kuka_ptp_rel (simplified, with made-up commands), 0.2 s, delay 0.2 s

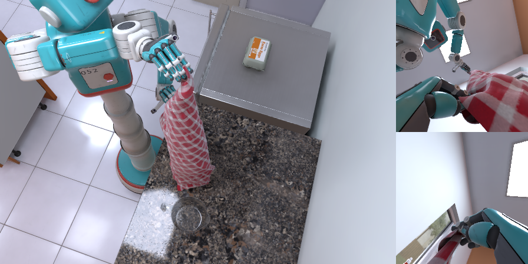R joints 136 -12 -90 72 16 -60 101, 331 201 1650, 88 45 -17, 14 9 99, 0, tips 9 39 79, 16 33 83, 3 28 82, -8 28 81, -18 30 72. L joints -38 22 -9 110 24 79 -39, 199 192 1261, 90 27 34, 27 28 -92, 0, tips 10 -26 83, 15 -33 83, 2 -30 84, -8 -29 80, -17 -30 72. Torso joints 659. Camera 614 129 2122, -34 12 -93, 27 96 3

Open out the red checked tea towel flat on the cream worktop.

R: PTP_REL {A1 -0.50, A2 0.33, A3 -0.09, A4 0.92, A5 -0.09, A6 -0.55, A7 0.25}
L: PTP_REL {A1 -1.52, A2 0.38, A3 8.18, A4 0.87, A5 6.54, A6 -4.94, A7 -1.26}
